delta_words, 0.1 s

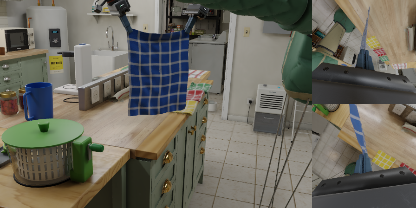R 142 72 1423, -42 88 -20, -43 0 90, 2. L -110 67 1304, 42 88 20, -43 0 90, 2. Base. Camera 1400, 1 28 96, 100 -2 0

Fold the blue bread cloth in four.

R tipaway 0 close 2 L right 0 tipaway 0 close 2 B500500500
